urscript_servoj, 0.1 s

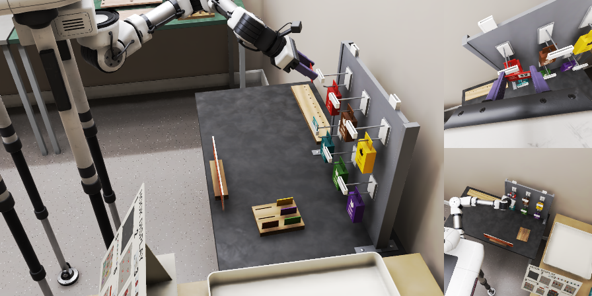R joints -28 103 82 113 -54 -80 107, 798 -250 1132, 77 -14 -62, -24 -97 -9, 49. Torso joints 686. Base. Camera 289 -1301 1769, 17 76 -62, 97 -26 -5
servoj([-0.4963, 1.7891, 1.4367, 1.9717, -0.9433, -1.3966, 1.8673])
rq_move(142)
set_torso([0.686])
set_base([0.000, 0.000, 0.0000])

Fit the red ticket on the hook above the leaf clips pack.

servoj([-0.4810, 1.8188, 1.4329, 1.8765, -0.9814, -1.4357, 1.9033])
rq_move(155)
